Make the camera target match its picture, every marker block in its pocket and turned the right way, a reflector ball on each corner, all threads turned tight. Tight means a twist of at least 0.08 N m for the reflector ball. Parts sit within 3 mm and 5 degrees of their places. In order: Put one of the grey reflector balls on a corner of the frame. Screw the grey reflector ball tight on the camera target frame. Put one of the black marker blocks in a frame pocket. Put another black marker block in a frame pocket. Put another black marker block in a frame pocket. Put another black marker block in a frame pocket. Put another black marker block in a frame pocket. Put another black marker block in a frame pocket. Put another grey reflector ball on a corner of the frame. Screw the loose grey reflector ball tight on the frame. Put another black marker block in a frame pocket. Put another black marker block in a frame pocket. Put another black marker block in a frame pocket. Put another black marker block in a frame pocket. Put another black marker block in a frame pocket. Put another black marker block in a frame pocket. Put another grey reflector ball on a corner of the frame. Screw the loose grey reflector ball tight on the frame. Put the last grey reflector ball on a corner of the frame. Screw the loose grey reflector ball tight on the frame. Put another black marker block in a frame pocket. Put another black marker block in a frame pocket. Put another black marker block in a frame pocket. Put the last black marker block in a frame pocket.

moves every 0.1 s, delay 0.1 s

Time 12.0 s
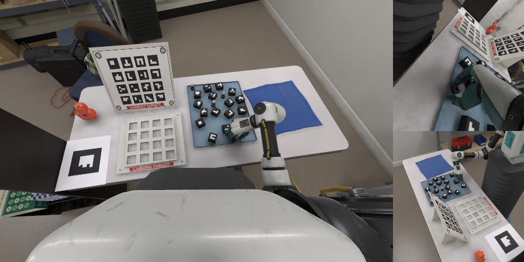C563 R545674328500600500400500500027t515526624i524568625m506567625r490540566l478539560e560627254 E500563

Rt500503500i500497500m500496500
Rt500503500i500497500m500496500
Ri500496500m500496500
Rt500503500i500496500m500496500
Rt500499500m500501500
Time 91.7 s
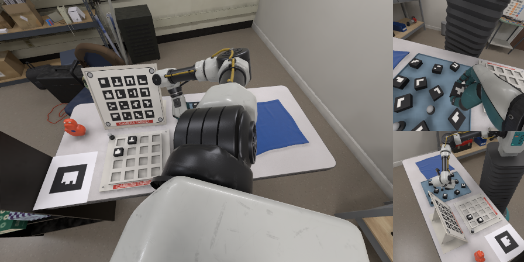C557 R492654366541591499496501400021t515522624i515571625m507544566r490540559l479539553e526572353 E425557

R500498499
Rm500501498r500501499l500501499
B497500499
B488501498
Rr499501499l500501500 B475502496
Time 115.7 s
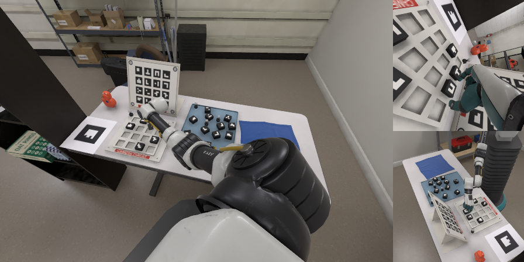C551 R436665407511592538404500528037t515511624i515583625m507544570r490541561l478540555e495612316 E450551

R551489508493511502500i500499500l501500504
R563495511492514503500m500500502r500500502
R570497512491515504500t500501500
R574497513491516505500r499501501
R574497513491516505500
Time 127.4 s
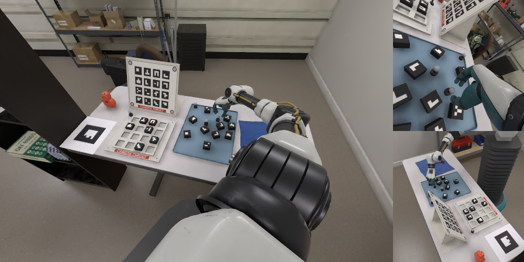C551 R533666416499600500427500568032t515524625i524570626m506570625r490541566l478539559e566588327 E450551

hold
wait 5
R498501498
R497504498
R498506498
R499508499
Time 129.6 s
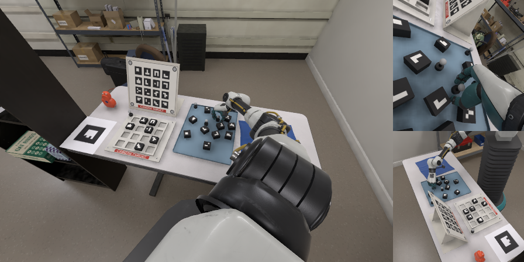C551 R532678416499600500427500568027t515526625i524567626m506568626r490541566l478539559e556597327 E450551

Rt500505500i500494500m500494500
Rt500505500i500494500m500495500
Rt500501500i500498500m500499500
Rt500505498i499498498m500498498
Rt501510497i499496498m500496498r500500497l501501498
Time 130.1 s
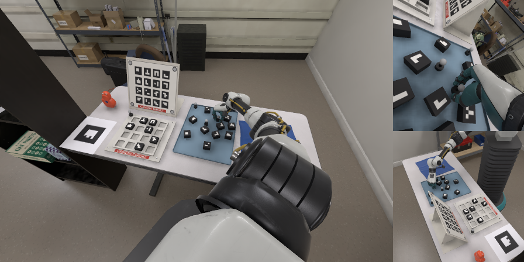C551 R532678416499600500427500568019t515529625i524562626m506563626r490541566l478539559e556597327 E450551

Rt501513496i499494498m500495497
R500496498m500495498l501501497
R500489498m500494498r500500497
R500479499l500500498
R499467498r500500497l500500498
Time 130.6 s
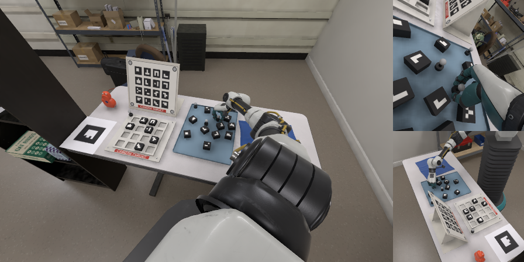C551 R533676416500600500427500568017t515530624i524562625m506563625r490541562l479540556e559595326 E450551

R497460496500499500500
R489462490500495500500r500500497l500501498
R479470482500489500500
R466483472500482500500
R455492464500476500500r499501498l500501498
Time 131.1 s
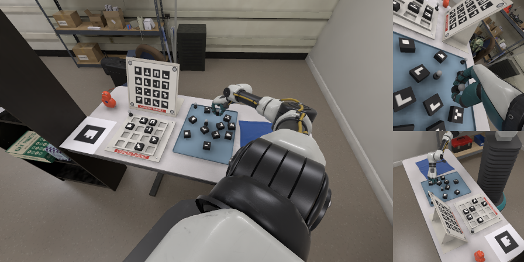C551 R527660411500600500420500560017t515530624i524562625m507563625r491540558l479541553e571581327 E450551

R447497458500471500500
R443498454499469500500
R442498453499468500500r500502499
R442498453500468500500
R442498454500469500500
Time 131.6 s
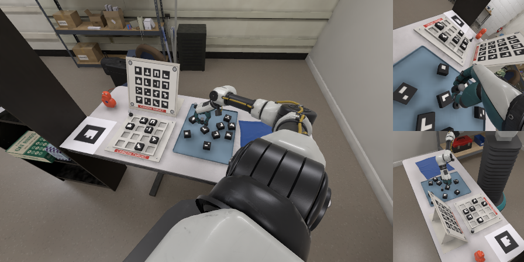C551 R500660390500600500401500513017t515530624i524562625m507563625r490542556l478542551e566591325 E450551

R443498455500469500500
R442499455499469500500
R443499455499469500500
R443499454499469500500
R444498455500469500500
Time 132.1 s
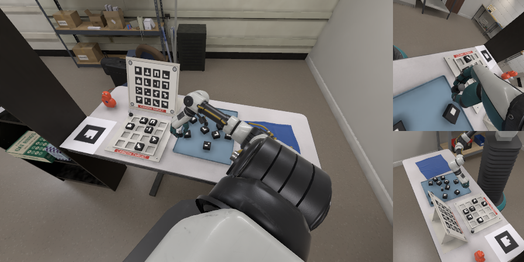C551 R475660370500600500406500465017t515530624i524562625m507563625r490543556l478542551e547610320 E450551

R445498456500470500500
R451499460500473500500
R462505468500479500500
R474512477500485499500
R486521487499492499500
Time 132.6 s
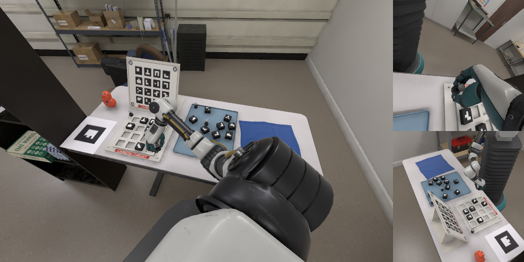C551 R450661350499600500433500426017t515530624i524562626m507563625r490543556l478542551e515621311 E450551

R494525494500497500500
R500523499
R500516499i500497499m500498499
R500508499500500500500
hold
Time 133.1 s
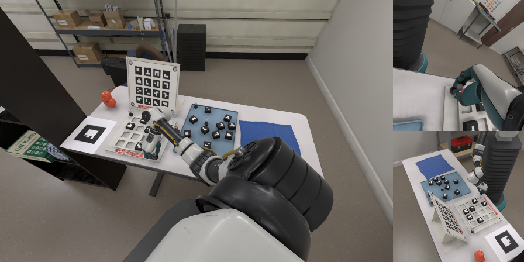C551 R446672347500600500438500421003t516539622i523556624m506558624r490543556l478542551e507622307 E450551

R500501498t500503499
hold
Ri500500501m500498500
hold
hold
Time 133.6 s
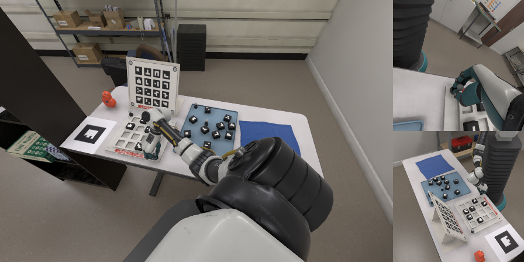C551 R446672348500600500439500421002t516540622i524556624m506558624r490543556l478542551e507622307 E450551

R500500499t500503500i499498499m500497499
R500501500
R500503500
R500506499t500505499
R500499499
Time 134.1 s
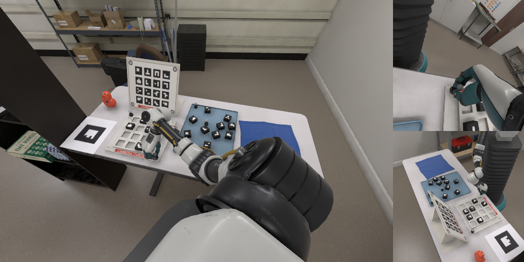C551 R446672348500600500439500421002t516540622i523556624m506557624r490543556l478542551e506622307 E450551

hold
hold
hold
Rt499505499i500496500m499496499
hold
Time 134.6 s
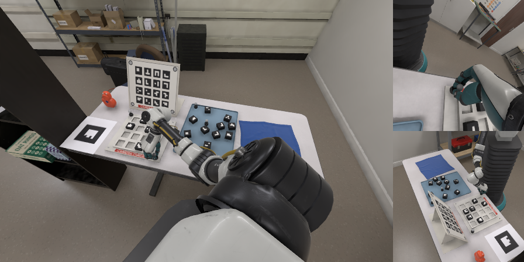C551 R446672347500600500439500421002t516540622i523557624m507557624r490543556l478542551e507622307 E450551

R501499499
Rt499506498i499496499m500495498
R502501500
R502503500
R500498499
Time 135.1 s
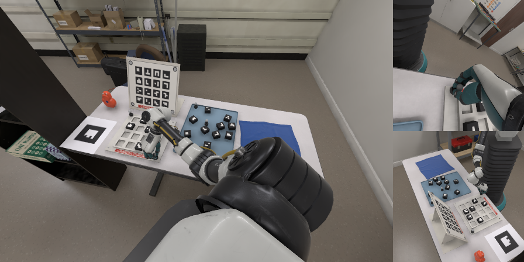C551 R446671348500600500439500421001t516540623i524555625m506556624r490543556l478542551e507622307 E450551

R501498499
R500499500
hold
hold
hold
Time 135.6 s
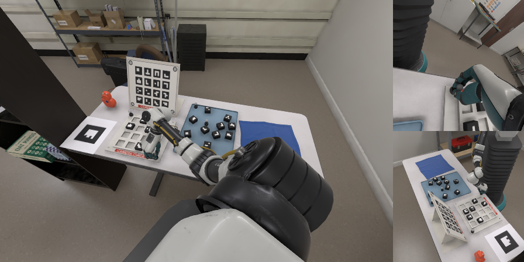C551 R446671347500600500438500421001t516540623i524555625m506556624r490543556l478542551e507622307 E450551

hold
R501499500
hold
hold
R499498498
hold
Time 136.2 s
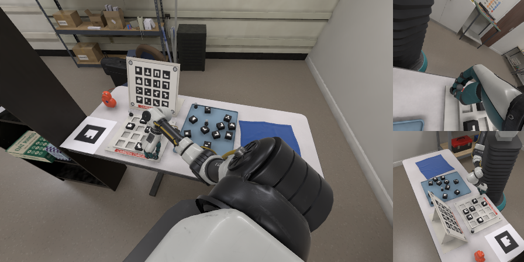C551 R447671348500600500438500421001t516540623i523555625m506556624r490543556l478542551e507622307 E450551

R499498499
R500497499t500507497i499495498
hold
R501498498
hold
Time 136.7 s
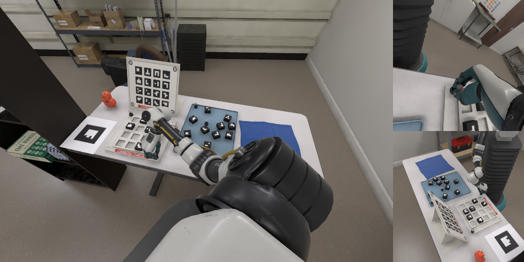C551 R446671348500600500438500421001t516540623i523555625m506556624r490543556l478542551e507622307 E450551

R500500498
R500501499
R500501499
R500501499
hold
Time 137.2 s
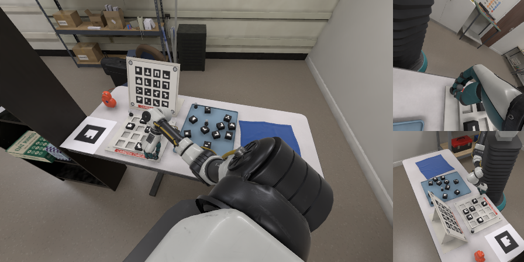C551 R446672348500600500438500421001t516540623i523555625m506556624r490543556l478542551e507622307 E450551

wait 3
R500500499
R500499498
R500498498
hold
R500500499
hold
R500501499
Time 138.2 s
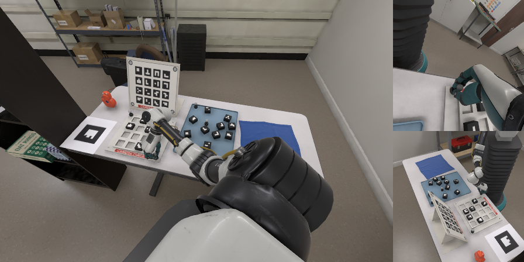C551 R446672347500600500438500421001t516540623i523555625m506556624r490543556l478542551e507622307 E450551

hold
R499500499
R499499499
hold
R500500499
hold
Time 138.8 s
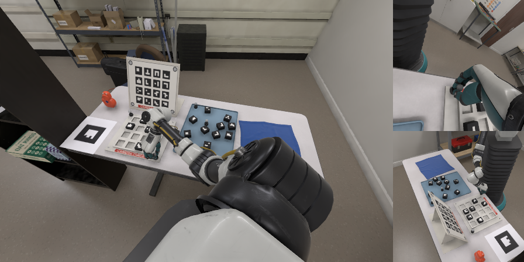C551 R446672347500600500438500421001t516539623i523555625m506556624r490543556l478542551e507622307 E450551

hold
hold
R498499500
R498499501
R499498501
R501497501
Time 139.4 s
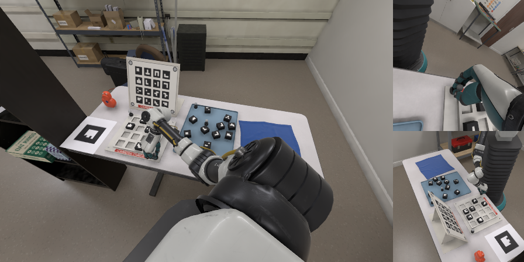C551 R446672348500600500438500421001t516540623i523555625m506556624r490543556l478542551e506622307 E450551

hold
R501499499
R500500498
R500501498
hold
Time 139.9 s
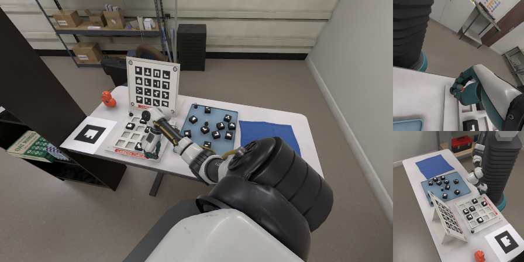C551 R446671348500600500438500421001t516539623i523554625m506556624r490543556l478542551e507622307 E450551

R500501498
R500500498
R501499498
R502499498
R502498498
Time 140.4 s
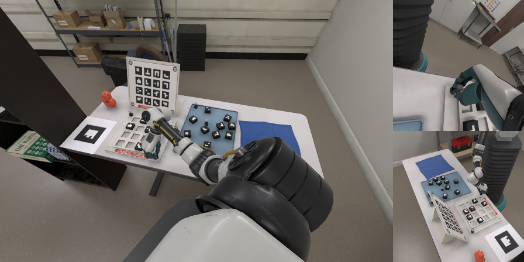C551 R446671348500600500438500421001t515539623i523554625m506556624r490543556l478542551e507622307 E450551

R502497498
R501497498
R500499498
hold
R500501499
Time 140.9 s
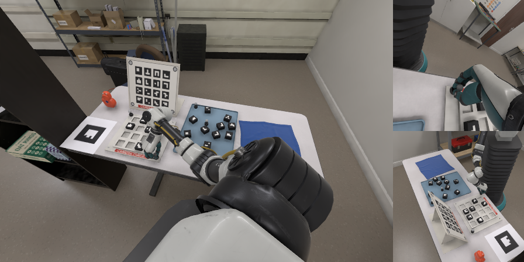C551 R447672347500600500438500421001t515539623i523554625m506556624r490543556l478542551e508622307 E450551

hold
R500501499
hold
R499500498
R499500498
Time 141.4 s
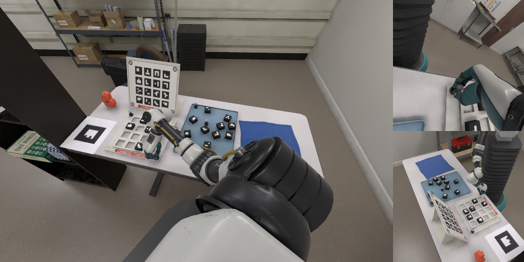C551 R447672347500600500438500421001t515539623i523554625m506556624r490543556l478542551e507622307 E450551

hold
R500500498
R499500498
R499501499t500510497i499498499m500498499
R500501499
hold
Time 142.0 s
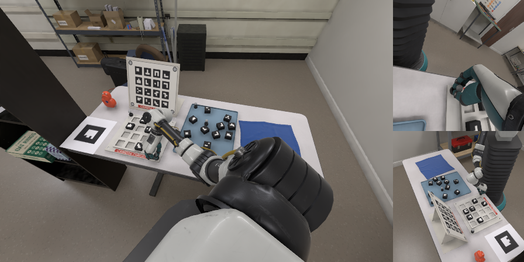C551 R447673348500600500438500421001t516538623i523554624m506555624r490543556l478542551e507622307 E450551

hold
hold
R500501499
R500500499
R500499499
hold
R499499499
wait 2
Rt499507497m500497499
Rt500503499i500499500m500499500
Rt500499500i500501500m500501500
Rt500497500i500503500m500503500
Rt500496500i500505500m500505500
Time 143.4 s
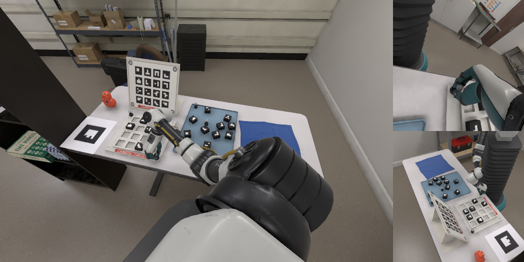C551 R447673348500600500438500421003t516538623i523555625m506556624r490543556l478542551e507622307 E450551

Rt500489501i501512501m500512501r500498503l500499501
Rt500489501i500514501r500497504l501498505
Ri500514501r500498506l500499504
Ri500504500l500499503
Ri500499500r500500502l500500502
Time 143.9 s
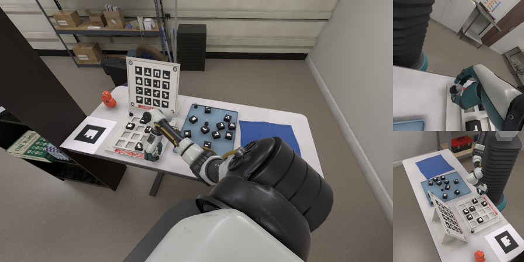C551 R447673348500600500438500421028t516526624i523571625m506568625r490540561l478540555e507622307 E450551

Rr500500502
R500495499r500500502l500500502
R500492498r500500502
R499489498503497498500r500500502l500500502
R498489497506492496500r500500502
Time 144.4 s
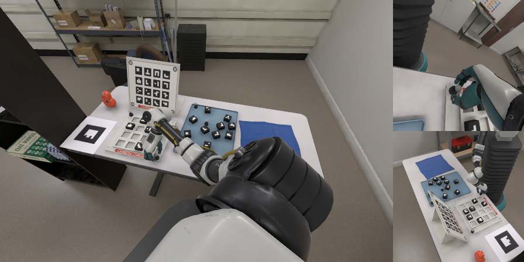C551 R447672348500600500439500421028t516525624i523569625m506568625r490540564l478540558e508622307 E450551

R497492496511481494500l501500501
R498496496515471492500
R499499495520462492500l501499501
R500499495522457494500
R503499494521454497500
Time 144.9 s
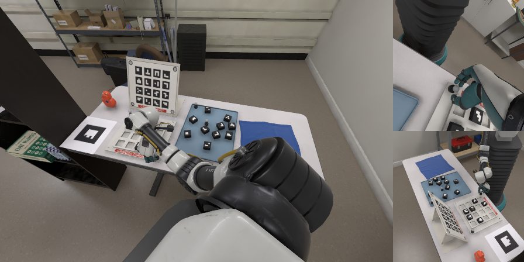C551 R447670347504596526479526406028t516525624i523569625m506568625r490540566l479539559e496622300 E450551

R504499495518452500500
R504499497512453502500
R504499499506456501500
R503499500503466500500
R501499500501477500500
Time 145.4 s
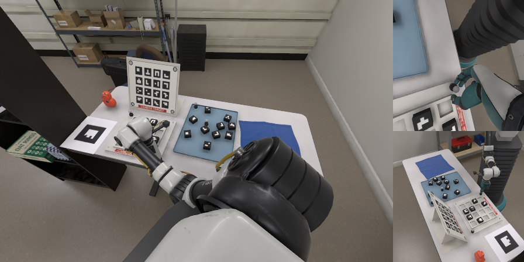C551 R447669347475588539547547425028t516525624i523569625m506568625r490540566l479539560e492626286 E450551

R500499500500488500500
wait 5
R500499499
hold
hold
R501499499
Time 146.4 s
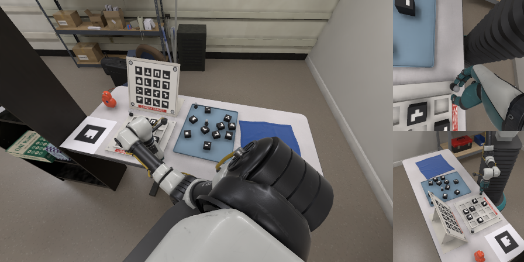C551 R447670347469588535558547433028t516525624i523569625m506568625r490540566l479539560e492626285 E450551

hold
hold
R500499499t499504500i500495500m500495500
hold
Ri500495500
R500499499t500503500i500495500m500495500
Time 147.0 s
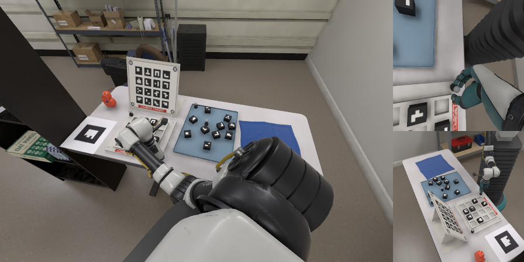C551 R447670347469588535558547433022t515528624i523565625m506565625r490540566l479539560e493626285 E450551

Rt500503500i500495500m500495500
R500499499500501500500t500503500i500495500
R499498498500507500500t500503500i500495500m500495500
R499498498501516500500t500503500i500499500m501500500
R497498498501531500500t501503499i500498499m500498499
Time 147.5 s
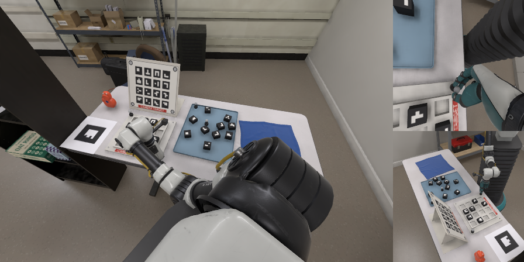C551 R447670347472588537554547430013t515532624i524559626m506559626r490540566l479539560e492626285 E450551

R496498498500545500500t502513496i499493497m500494496r500500498l500501498
R496498499500554500500t503521492i498488495m499488494r500500497l500500497
R495498499500557500500t502516495i498491497m499491496l501500497
R495498500500559500500i498491497r500500497l501500497
R496498500500559500500r500500497
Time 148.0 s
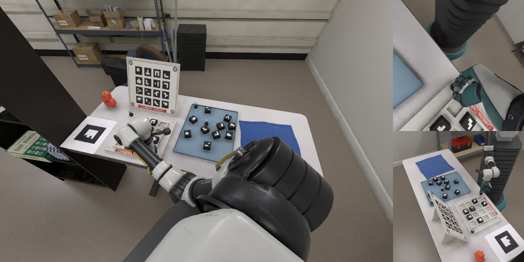C551 R447670347504588547494547412009t515535623i524558625m506559625r490540563l479539557e492625288 E450551

R496498501501559501500m500492497l500500498
R497498502501559500500r500500497l500500498
R497498503500559500500
R498498503500559500500i497490496r500501497l500501498
R499498504501559500500
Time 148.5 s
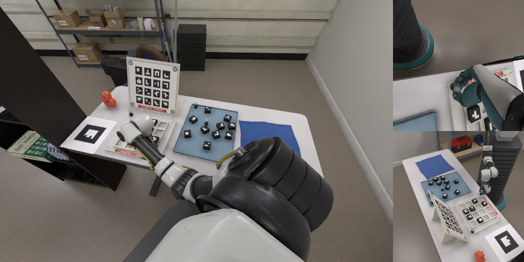C551 R447670348542588521422547459009t515535624i524558625m506558625r490540559l479539554e493625291 E450551

R500498504501559500500t503516494m500492496l500501498
R501498504501559500500t503517494i498489496m500491496r499501498
R502498504501559500500t503520492i498488495m500490495l500501499
R502498503501559500500t502515495i498490497m500493497l500501499
R503498502501560500500t502517494i497490496m500492496r500502499
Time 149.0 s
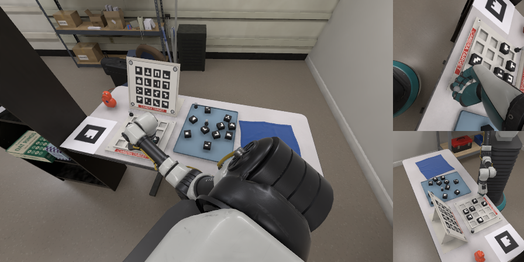C551 R447670348540588476424547544008t515534624i524558625m506558625r490541557l478541552e497626291 E450551

R504498502500559499500t502520493i497489496m499491496
R504498501500559499500t503522491i497487495m499490495
R504498500500559499500
R505498499501559499500
R505498498500559499500
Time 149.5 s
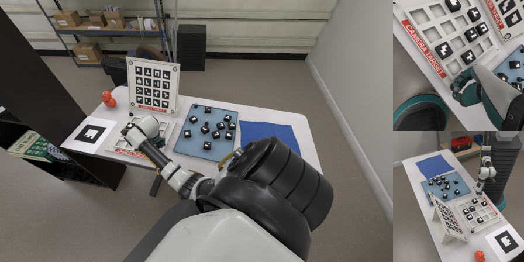C551 R447670348500588453499547588008t515534624i524557625m506557625r490543556l478542551e498628288 E450551

R504498497500559500500
R504498497500559500500
R503498496500559499500
R502498495499559499500
R502498495499559499500
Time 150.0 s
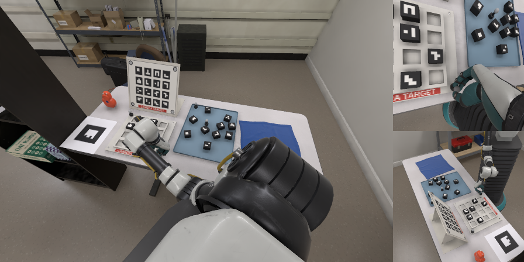C551 R447670348458588479579547540008t514535624i524557625m506558625r490543556l478542551e496628284 E450551

R501498495499557500500
R500498495500552500500
R500498496500540500500
R500498497499527500500
R500498498499514500500
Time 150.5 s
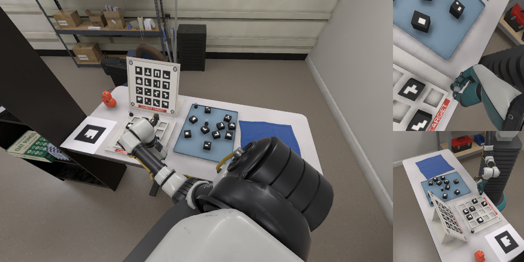C551 R447670348456588516583547471008t514535623i524557625m506558625r490543556l478542551e494627284 E450551

hold
hold
hold
R500498499500501500500t502511497i498494498m500495498
Rt499500500i500499500m500499500
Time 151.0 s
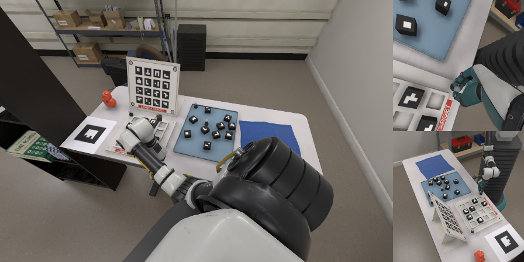C551 R447670348458588521579547460008t514535623i524557625m506558625r490543556l478542551e494627284 E450551

R500498498500501500500t500498500i500502500m500502500
R500498499500499500500t500496500i500504500m500504500
R500498499500492500500t501493500i500509500m500508500r500499502l500499501
R501497500500483500500t501493500i500509499m500508500r500497503l501497503
R501497501500468500500t501497501i500506500m501505500r500498506l501498505
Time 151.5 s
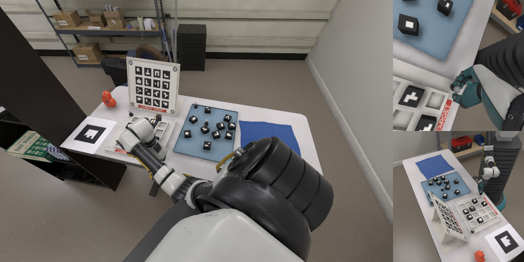C551 R447670348456588517582547468023t514527624i524566625m506566625r490542557l478540552e494627284 E450551

R501498502500455500500i499501500r500499504
R500499502500446500500r500500503
R499499503500442500500r500500502l500501503
R498498503500441500500r500500502
R498498503500441500500r500500502
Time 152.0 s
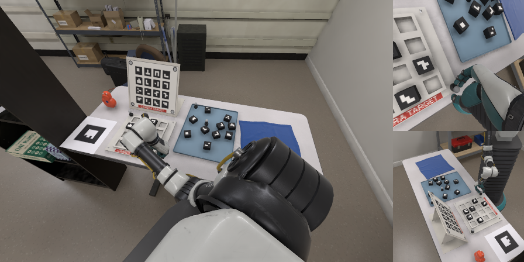C551 R447670348457588480581547536025t515527625i523567625m507567625r490541562l479540557e496628285 E450551

R497498502501441500500r500500502l500500501
R496499501501441500500r500500502
R496499500500441500500r500500502l500499501
R496498499500441500500
R496498499500440501500
